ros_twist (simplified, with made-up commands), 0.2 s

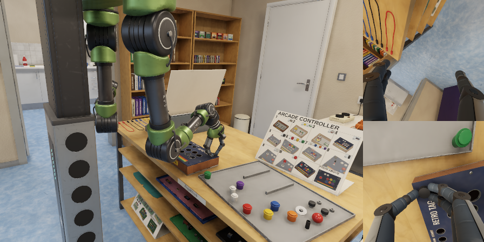R 527 -57 874, -2 -1 -100, -99 15 2, 18, tips 0 -18 144, 12 17 146, -12 17 145. L 165 595 941, 16 53 -83, -85 -36 -39, 126, tips 0 75 145, 12 -74 147, -12 -74 147. Base. Camera -236 -837 1366, 55 78 -29, 82 -57 4

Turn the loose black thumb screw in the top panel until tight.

right_twist: {linear: {x: -0.001, y: -0.002, z: 0.002}, angular: {x: -0.01, y: -0.02, z: 0.46}}
right_gripper: {position: 0.007}
right_thumb: {thumb_x: 0.000, thumb_y: 0.053, thumb_z: -0.019}
right_index: {index_x: 0.000, index_y: -0.033, index_z: -0.011}
right_middle: {middle_x: 0.000, middle_y: -0.047, middle_z: -0.015}
left_twist: {linear: {x: -0.001, y: -0.002, z: 0.001}, angular: {x: 0.00, y: 0.00, z: 0.00}}
left_gripper: {position: 0.126}
left_thumb: {thumb_x: 0.000, thumb_y: 0.000, thumb_z: 0.000}
left_index: {index_x: 0.000, index_y: 0.000, index_z: 0.000}
left_middle: {middle_x: 0.000, middle_y: 0.000, middle_z: 0.000}
cmd_vel: {linear: {x: 0.000, y: 0.000}, angular: {z: 0.00}}
